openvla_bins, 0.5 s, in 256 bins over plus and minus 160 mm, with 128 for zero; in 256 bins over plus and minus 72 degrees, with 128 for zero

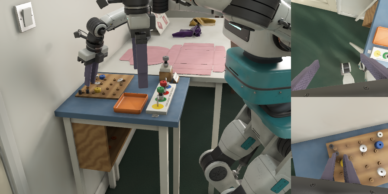R -241 -66 1271, -21 77 60, 58 -40 71, 21. L -14 -66 810, 4 89 45, -12 -44 89, 128. Base. Camera 561, -4 -89 -45

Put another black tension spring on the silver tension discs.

119 139 132 128 121 126 43 128 128 128 128 128 128 255 128 128 128
